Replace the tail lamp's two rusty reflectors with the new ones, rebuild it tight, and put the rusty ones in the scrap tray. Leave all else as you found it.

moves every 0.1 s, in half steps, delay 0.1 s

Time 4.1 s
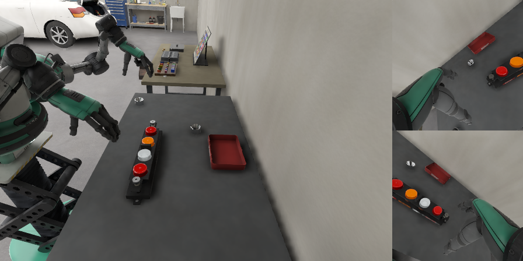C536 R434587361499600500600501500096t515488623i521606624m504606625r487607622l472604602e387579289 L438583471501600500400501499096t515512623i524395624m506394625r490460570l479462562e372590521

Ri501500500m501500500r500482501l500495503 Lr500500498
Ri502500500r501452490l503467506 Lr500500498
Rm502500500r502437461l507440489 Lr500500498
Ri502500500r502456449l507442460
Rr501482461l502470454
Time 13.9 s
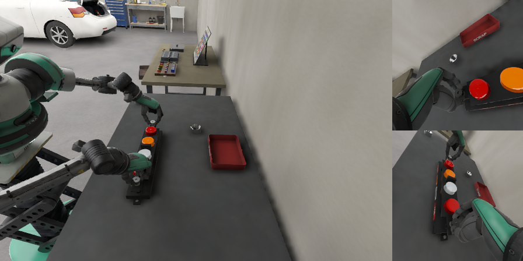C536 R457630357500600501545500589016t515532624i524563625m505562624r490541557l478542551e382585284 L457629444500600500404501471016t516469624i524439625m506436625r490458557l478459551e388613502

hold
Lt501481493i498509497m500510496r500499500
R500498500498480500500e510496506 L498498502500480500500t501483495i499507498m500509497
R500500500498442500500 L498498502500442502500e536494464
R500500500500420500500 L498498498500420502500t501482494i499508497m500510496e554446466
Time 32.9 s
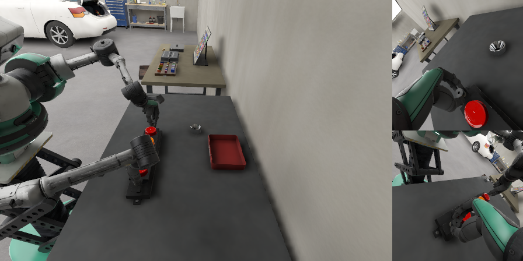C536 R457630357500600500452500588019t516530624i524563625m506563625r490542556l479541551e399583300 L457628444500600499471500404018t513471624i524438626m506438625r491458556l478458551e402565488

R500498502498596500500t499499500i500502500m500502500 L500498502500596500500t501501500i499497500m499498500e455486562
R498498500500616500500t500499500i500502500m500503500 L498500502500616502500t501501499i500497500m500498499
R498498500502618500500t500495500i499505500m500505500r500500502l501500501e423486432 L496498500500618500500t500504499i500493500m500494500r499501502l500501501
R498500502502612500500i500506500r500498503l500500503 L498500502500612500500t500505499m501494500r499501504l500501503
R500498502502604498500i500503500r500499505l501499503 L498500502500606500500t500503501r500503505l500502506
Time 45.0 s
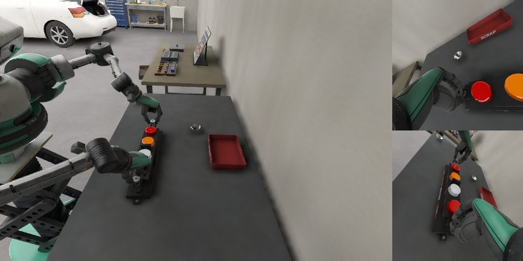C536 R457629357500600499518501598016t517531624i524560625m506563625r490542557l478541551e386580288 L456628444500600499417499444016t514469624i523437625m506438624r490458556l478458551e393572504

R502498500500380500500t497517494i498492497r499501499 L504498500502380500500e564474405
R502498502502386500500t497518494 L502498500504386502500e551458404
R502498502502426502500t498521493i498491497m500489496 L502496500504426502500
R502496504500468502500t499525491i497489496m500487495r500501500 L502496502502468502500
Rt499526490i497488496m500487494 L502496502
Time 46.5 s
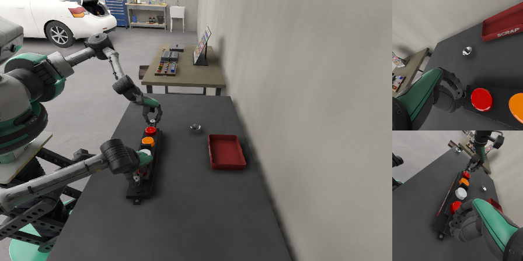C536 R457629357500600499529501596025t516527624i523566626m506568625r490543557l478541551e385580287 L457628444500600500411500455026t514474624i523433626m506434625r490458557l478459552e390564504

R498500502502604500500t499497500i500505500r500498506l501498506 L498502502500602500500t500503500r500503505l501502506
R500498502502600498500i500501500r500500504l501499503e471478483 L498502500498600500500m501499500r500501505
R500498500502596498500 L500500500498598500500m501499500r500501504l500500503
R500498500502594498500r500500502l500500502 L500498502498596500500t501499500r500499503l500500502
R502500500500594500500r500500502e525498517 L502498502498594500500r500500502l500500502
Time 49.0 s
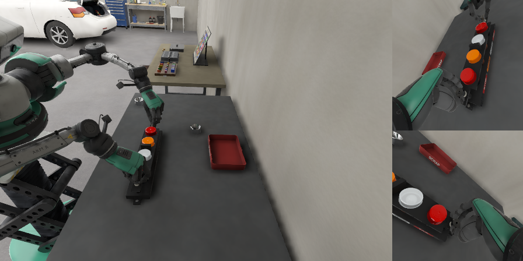C536 R457629358499600499598501517016t517532624i523562624m506563624r490540559l479540554e381573285 L457628444500600500419500558016t515469624i523437625m506438625r490460559l479460554e377576518

R502494498502406500500e473512479 L500496498500406500500t503475490i498514495r500499498l500499498
R502494498502404500500 L500500498500404500500
R504494498502404500500t498523491r500501499l500501498 L500500500502404500500
R504494498502400498500e527536513 L500500500502400500500t503476491m499511495r499499499l500499499
R504494500502396500500 L500500498502396502500
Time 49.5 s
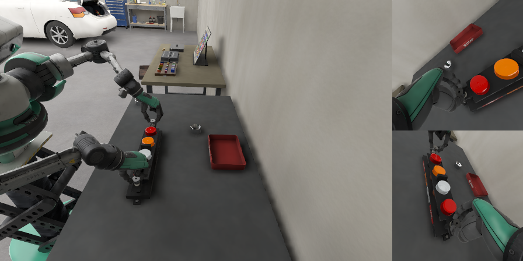C536 R456629357499600499554501584016t517532624i523562624m506563624r490542557l478541551e381578284 L456627444501600499402500480016t515469624i524437625m506439625r490459557l478459552e385571511

R504496500502394500500i499490497r499501499 L502500498502394502500e569480427
R504494500502398500500 L502500500502396502500r500499499e566478419
R502494502502408500500 L500500500504406502500
R502494502502418500500 L500500500504418502500
R502494504502436500500 L500500500502438502500t503475490r500499499e530492449
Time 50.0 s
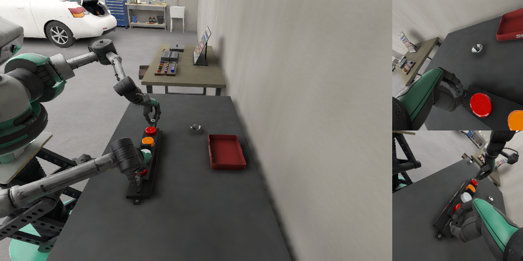C536 R457629357500600500474500597016t515532623i524562624m506564625r490542556l478541551e394582295 L457627444501600499449500414016t515469624i524437625m506439625r490458556l478458551e399568494

R502496504500454500500 L500500502502454502500e518480461
R502498504500474500500 L500498502502472500500
R500500504500488502500
hold
hold
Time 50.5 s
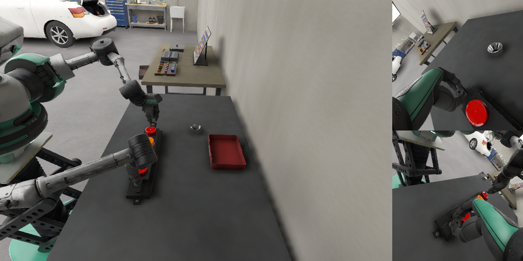C536 R457629357500600500453500588016t515532623i524561624m506564625r490542556l478541551e398583300 L457627444501600500469501405016t515469624i524437625m505439625r490457556l478458551e402566489

R500498502 L500498500500500502500e500490494
R500496500 L500498498e500486492
R500494500 L500496498e496482492
L500496500e498484492
R500496500m500486494r500501500
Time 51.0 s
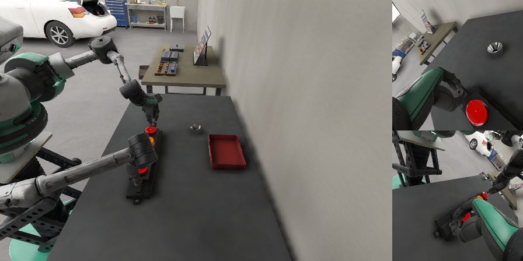C536 R457628357500600500453500588016t514532623i524561624m506565625r490542556l478541551e398582300 L457626444501600500469500405016t515469624i524437625m505439625r490457556l478458551e401563488

hold
Rt500515495i499494498m500490496
Rt500514495i499495498
hold
R500498500t501515495 L500498500
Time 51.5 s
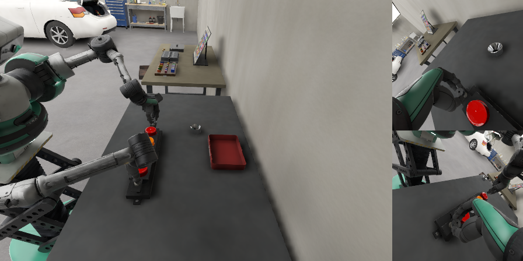C536 R457628357500600500453500588017t513531623i524561624m507565625r490543556l478541551e398582300 L457626444500600500469500405016t515469624i524437625m505439625r490457556l478458551e401562488

R500496500 L500494500
R500492500 L500488500
R500490500 L500482502
R498490500t502516495 L498480506
R498490500 L497478512e490482506
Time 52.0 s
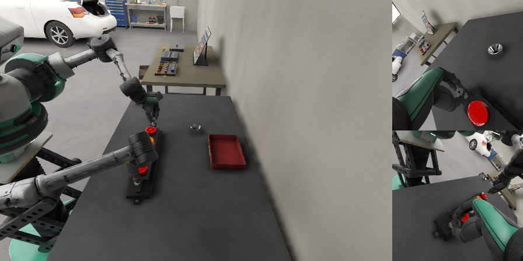C536 R457626357500600500453500588017t513531623i524561624m507565625r490543556l478541551e398582300 L457623444500600500469500405016t515469624i524437625m505439625r490457556l478458551e401561488

R498486498 L499480520500502500500t502475490i498515494m500512494e486478509
R500484496 L501486530500506500500e479478519
R500484492t503516495m499490496 L498492536500514502500e474488533
R500486490 L498496540500526500500e468494545
R499488486 L498498542500536500500
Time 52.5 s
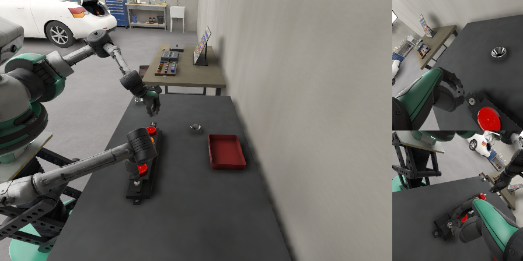C536 R457623355500600500453500588017t514531623i524561624m506565625r490543556l478541551e398581300 L457620451500600500460500408015t515469624i524438625m506439625r490457556l478458551e395557494

R499492480 L498500540500540500500
R499494476500508500500 L498504540500540500500e459522558
R499498476500524500500 L498510538500538500500
R499500476500536500500 L498520534500538500500
R499498474500540500500 L497526526500538500500
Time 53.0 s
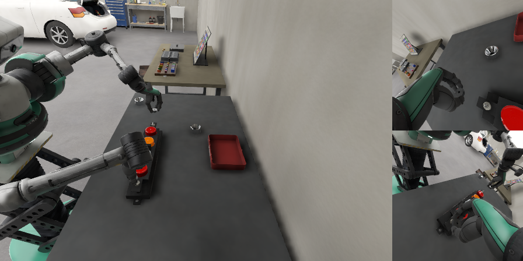C536 R457622350500600500466500594017t514532623i524561624m506565625r490543556l478541551e394581295 L456623461500600500431500427015t515469624i524438625m506439625r490457556l478458551e385562508

R499498474500540500500e462492464 L497534518500540500500
R499500476500540500500 L498538510500540500500
R499500476500540500500 L500540504500538500500
R499504476500540500500 L500540500498538500500t504474490i497514495m500511495
R501506476500540498500 L500538500498540500500
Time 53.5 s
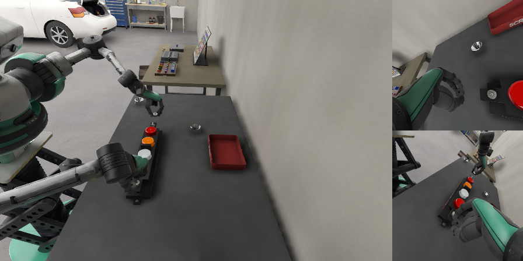C536 R457622343500600500501500600017t514532623i524561624m506565625r490543556l478541551e385580287 L456632464500600500411500455015t515469624i524438625m506439625r490457556l478458551e378569516

R499510478502540498500 L498540500498540500500
R499512480502540500500 L498538502500538498500
R499516482500540500500 L498534500500538498500e479516517
R501520486500540500500 L500528500500536500500e479514515
R500520490500540500500 L500524500498534500500
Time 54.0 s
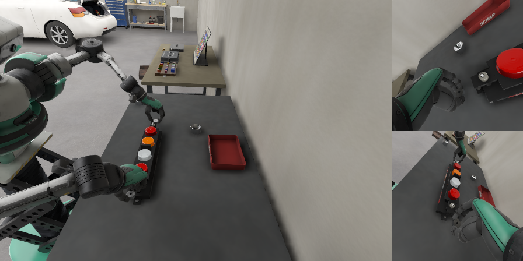C536 R457626338500600500536500593017t515532623i524561624m506565625r490543556l478541551e376581281 L456641464500600501401500488016t516469624i524438625m506439625r490457556l478458551e373574520

R500524494500540500500 L498520500498524500500
R500522498500540498500 L500514500
R498524498500540498500 L500510500500502500500
R498524498500540500500 L500508500
R500524500500540500500 L498506500
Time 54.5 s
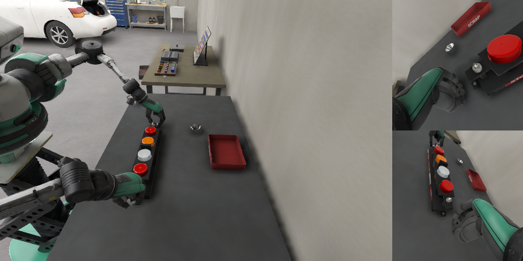C536 R457632337500600500563500577017t515532623i524561624m506565625r490543556l478541551e370583278 L456645464500600500400500499016t516469624i524438625m506439625r490457556l478458551e371576521

R500524502500540500500e490496496
R500524500500540500500t503515495m500489495
R500522500500540500500
R500522500500540500500
R500522500500542500500
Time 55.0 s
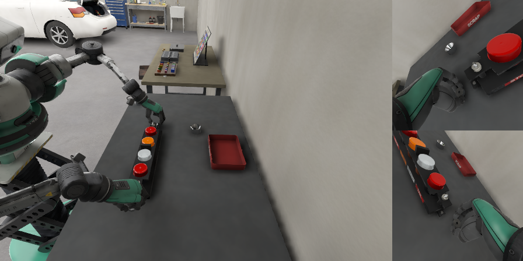C536 R457639338500600500588500548017t516531623i524562624m507564624r490543556l478541551e368583277 L456646464500600500400500498016t516469624i524438625m506439625r490457556l478458551e371576521

R500522500500542500500t500516495m499491496
R500520502500540500500
R500518500500540500500
R500514500500540500500
R500512500500536500500
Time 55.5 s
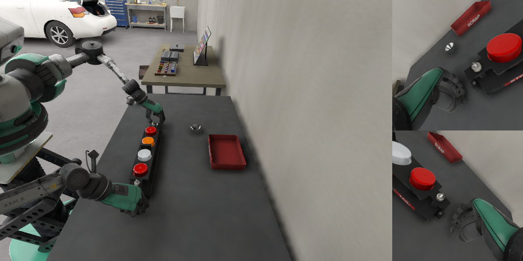C536 R457644337500600500599500514016t516531623i524562624m506564624r490543556l478541551e370584277 L456646464500600500400500498016t516469624i524438625m506439625r490457556l478458551e371576521

R500512502500528498500
R500510502500516500500
R500508500500506500500
R500506498
R498506500
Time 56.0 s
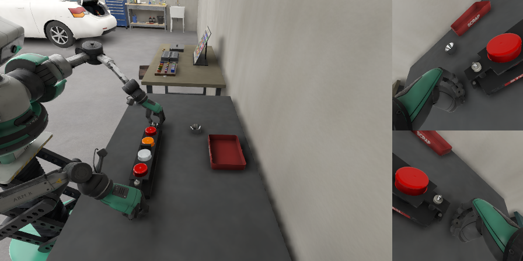C536 R457646338500600500600500501016t516531623i524562624m506564624r490543556l478541551e371585278 L456646464500600500400500498016t516469624i524438625m506439625r490457556l478458551e371576521

R498506500
R500506500t499516495
hold
hold
hold
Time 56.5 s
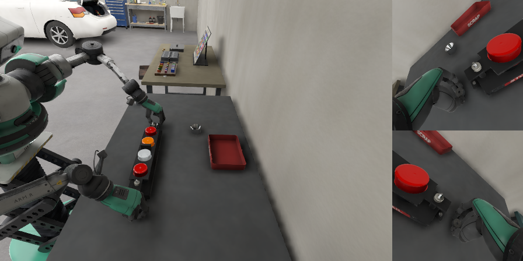C536 R457647337500600500600500501016t515531623i524561624m506564624r490543556l478541551e371585278 L456646464500600500400500498016t516469624i524438625m506439625r490457556l478458551e371576521

Rt500508498i499497499m500495498 Lt501486496i498508498m500505498
Rt501500500i500500501m500499500 Lt500500501i500501500m500501500
Rt500499500i500501500m500501500 Lt500501500i500499500m500499500
Rt500499500i500502500m500502500 Lt500501500i500498500m500499500
Rt500498500i500502500m500502500 L500502500t500501499i500498500m500498500
Ri500502500m500502500 Lt500502500i500497500m500497500
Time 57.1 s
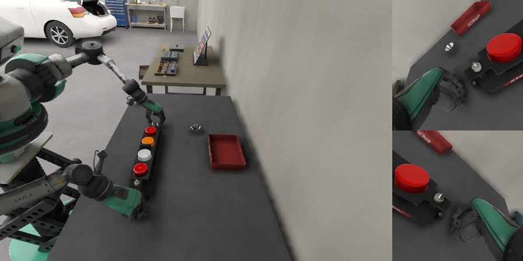C536 R457647337500600500600500501021t515529624i524563624m506566624r490543556l478541551e372585278 L456646464500600500400500498020t515472624i524435625m506437625r490457556l478458551e371576521

Lt500504500i500496500m500494500r500501504l501502502
Rt500498500i500502500r500499502l500499502 Lt500503500l501502503
Rt500498500i500503500r500500504l501498505 Lr500502507l501502506
Rt500498501i500503501m500501501r500499504l500499504
R498488500t500498501r500497504l501498503 L500488500i499500500r500500504
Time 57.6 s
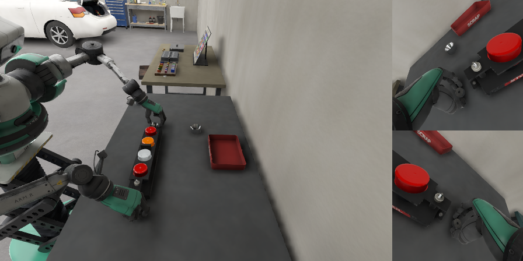C536 R457647337500600500600500501026t515527624i524567625m506568624r490543559l478540554e372585278 L456646464500600500400500498029t515475624i524431625m506431625r490459561l479461556e371576521

R498470500r500497504l501499504 L500468500r500500502l500500502
R500452500i500501500r500499504e494482498 L500450500r500500502l500500502
R500442500r500501503l500501503 L500442500
R500450500r500500502l500500501 L500454500r500500502
Rr500500502l500500501 L500478500
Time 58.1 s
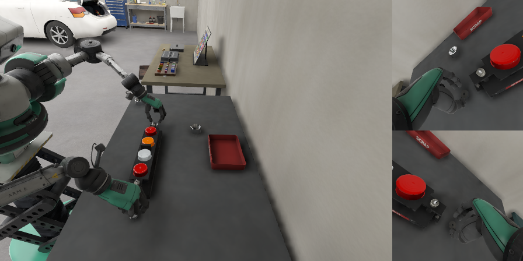C536 R457638337501600500600499501029t515525625i524569625m506569625r490541565l479539559e370582278 L456636464500600500400500498029t515475624i523431625m506431625r490459565l479461559e370574521

L500494500
R500500500
hold
hold
hold
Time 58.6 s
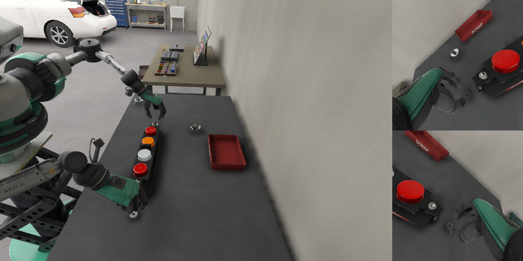C536 R457636337500600500600500501029t515525625i524569625m506569625r490540566l479539559e370582278 L456635464500600500400500498029t515475624i523431625m506431625r490459566l479461559e369574521

Lt500501501i500498501m500501500
Lt499509502i499489502m499508496
Lt499521502i496476502m499521478
Lt500531499i495469498m499522463
Lt501528497i495475496m498514460
